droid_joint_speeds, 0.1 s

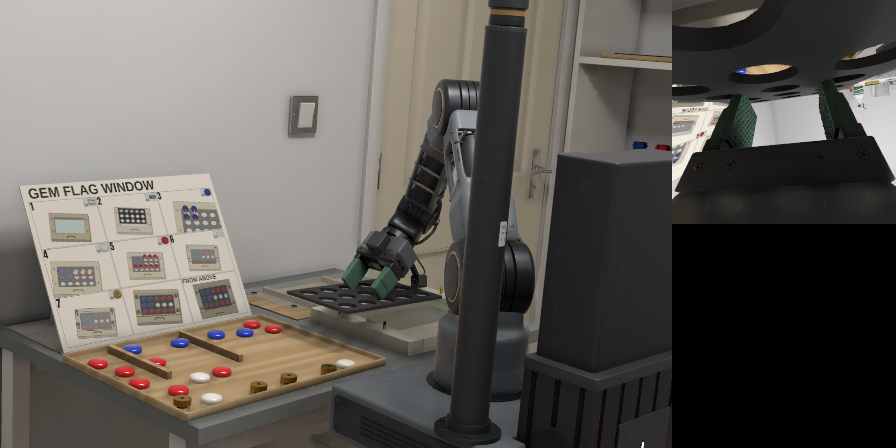R joints 34 35 101 37 78 35, 445 -125 103, -3 72 -69, -100 -4 0, 65. Torso joints 471. Base. Camera -876 1196 561, 72 -67 -18, -67 -74 7

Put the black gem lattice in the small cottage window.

[0.31, 0.34, -0.63, -0.21, 0.32, 0.02, 0.36, 0.000, 0.000, 0.000, 0.00]
